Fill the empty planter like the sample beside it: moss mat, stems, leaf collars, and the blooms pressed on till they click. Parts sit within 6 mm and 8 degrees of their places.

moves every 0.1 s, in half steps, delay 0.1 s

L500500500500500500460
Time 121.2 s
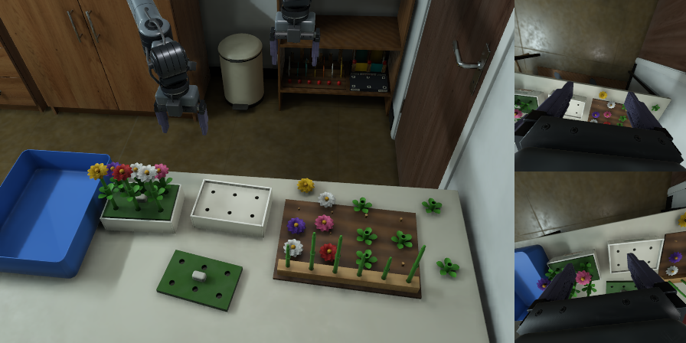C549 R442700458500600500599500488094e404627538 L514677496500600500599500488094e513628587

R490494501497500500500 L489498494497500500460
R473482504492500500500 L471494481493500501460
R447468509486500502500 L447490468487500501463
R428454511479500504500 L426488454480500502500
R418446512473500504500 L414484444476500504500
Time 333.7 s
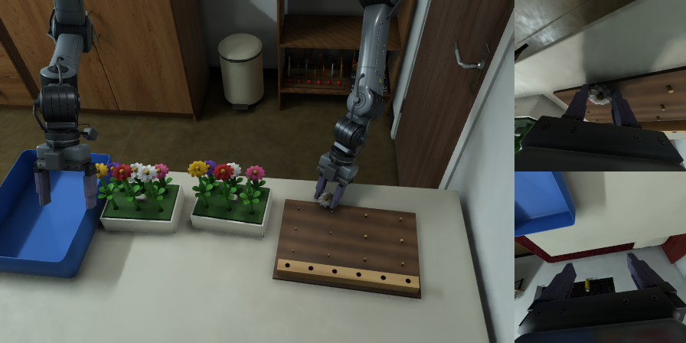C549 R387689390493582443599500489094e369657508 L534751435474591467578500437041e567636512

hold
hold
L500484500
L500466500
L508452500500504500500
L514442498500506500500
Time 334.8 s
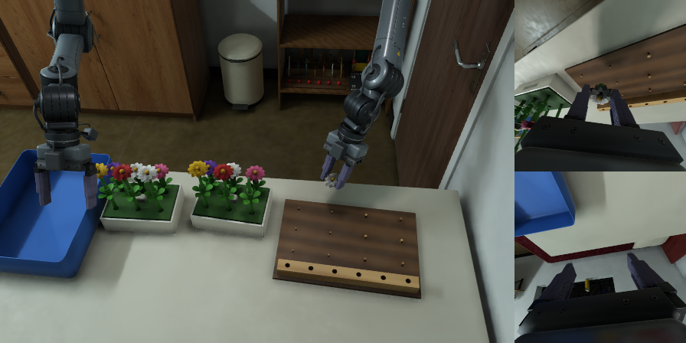C549 R388689390493582443599500489094e369657508 L536726434471591469572500431038e579621514

L444424479500512500500
L433434478501512501500
L421442478501510501500
L416454478500508500500
L413462478500510500500
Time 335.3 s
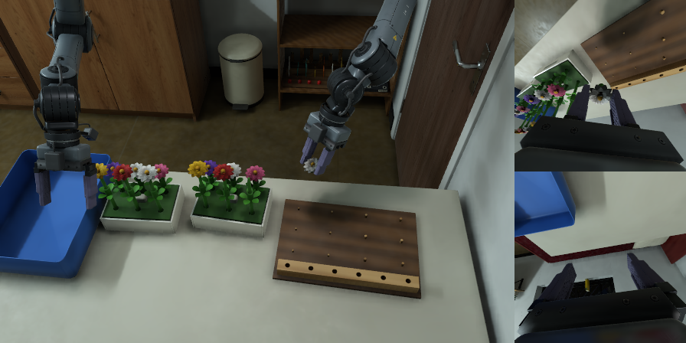C549 R388689390493582443599500489094e369657508 L520705428468591473565500424038e584619506

L409468479499510501500
L407472478499508501500
L407482481501508501500
L413488481501508501500
L428494485500506500500
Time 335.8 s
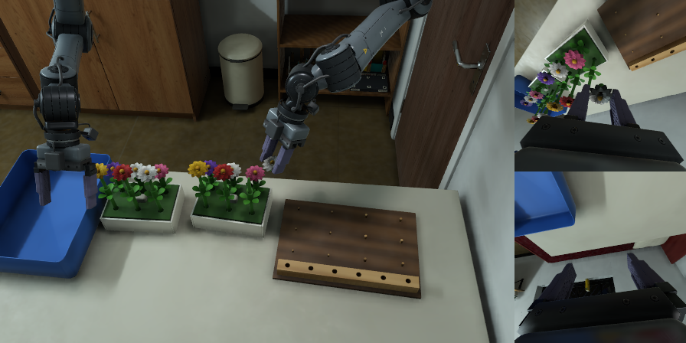C549 R387689391493582443599501489094e368657508 L495697422466591475558500419038e576635490

L448500492500506500500
L472510496
L490516498
hold
L500502500
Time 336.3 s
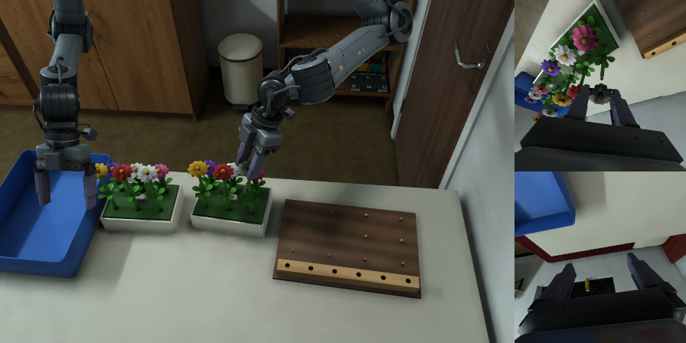C549 R387689390493582443599500489094e369657508 L482698420465591477555500417039e567644483

hold
hold
hold
hold
hold
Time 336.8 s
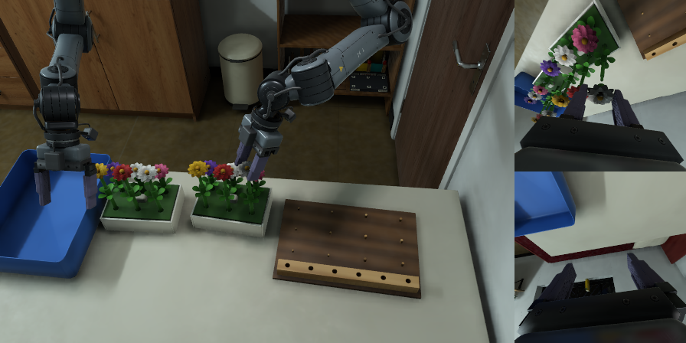C549 R387689390493582443599500489094e369657508 L482699420465590476555500417046e566644484

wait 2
L500510500
L503520500
L501522501
L501520501
hold
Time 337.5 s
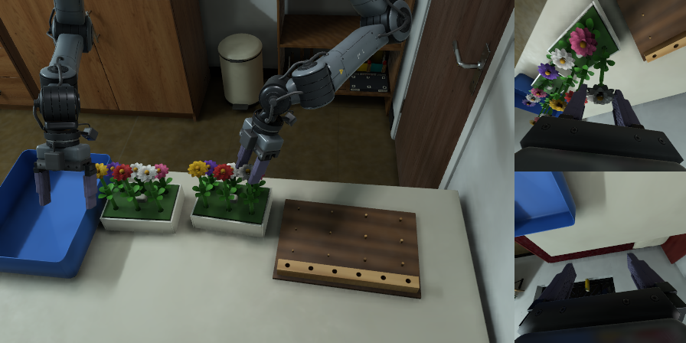C549 R388689391493582443599500489094e369657508 L483702420465591477555500417047e566644485

hold
L500500500
hold
L500502500
L500514503e493506510
L500524503e493506515
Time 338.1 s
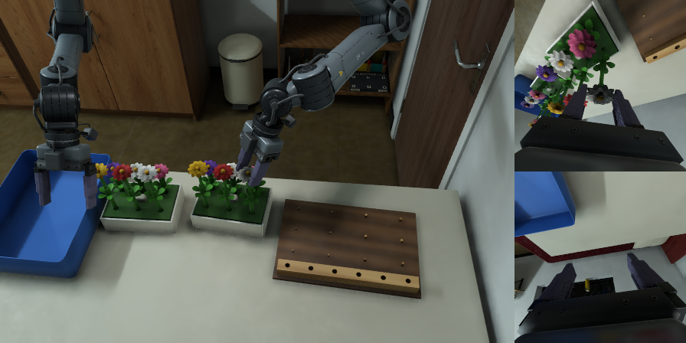C549 R388689390493582443599500489094e369657508 L483704420465590476555500417047e566644486

L503528506
L504536507
L504536510
hold
hold
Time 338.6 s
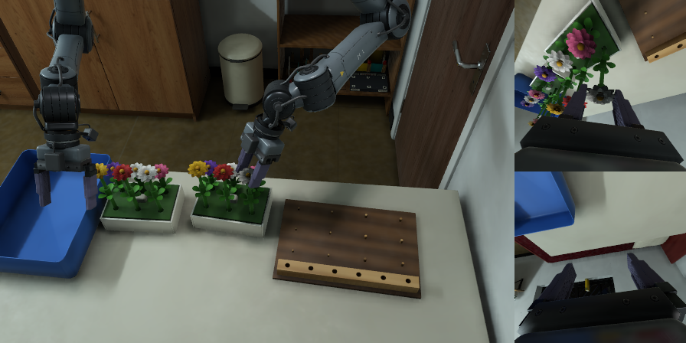C549 R388689390493582443599500489094e369657508 L482705420463589475555500417047e566644489

hold
L503518506
L503502503504500493510
L500500500
hold
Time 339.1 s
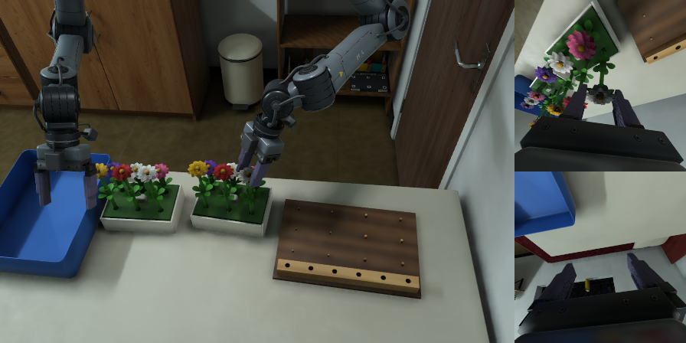C549 R387689391493582443599500489094e369657508 L483705420464590476555499417047e566644488

hold
L500496500
L500480500
L500464500
L507464499500496500500
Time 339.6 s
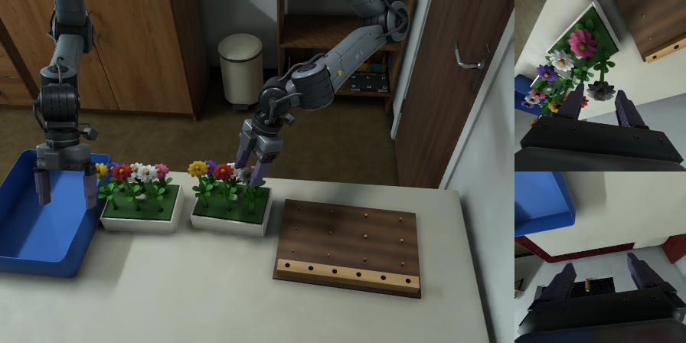C549 R387689391493582443599500489094e369657508 L483702420465591476555499417057e566645486

L518472499499492501500
L544482500497484503500
L571492496496474504500
L585504494496468504500
L588512491493466504500e529446583
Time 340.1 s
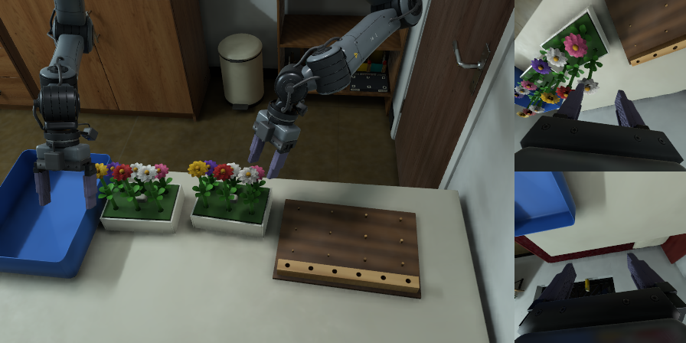C549 R388689391493582443599500489094e369657508 L497697419468589468570499429057e575635495

L584518487493464504500e512458580
L580524485493464504537
L575528481491464503500
L571532479493464501500
L563534479494464503500
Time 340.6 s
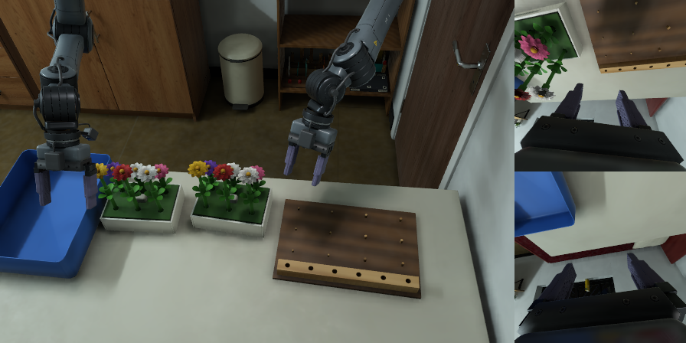C549 R388689391493582443599500489094e369657508 L519703415479586453590498456075e575628512

L557534476493464504500
L549534476493464504500
L540532478494468503500
L529524484496476501500
L521514491496484501500
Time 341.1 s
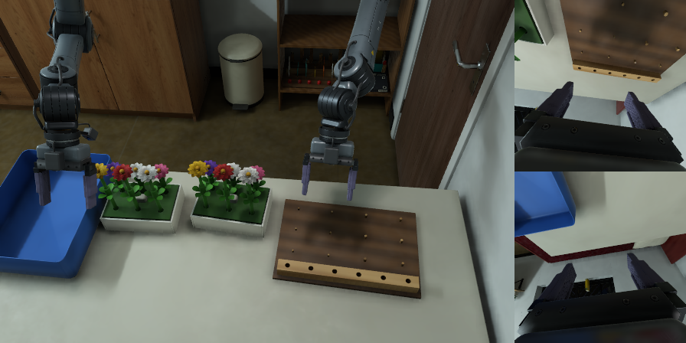C549 R387689391493582443599500489094e369657508 L531711409491583444599500484094e567632518

L513506496
hold
hold
hold
hold
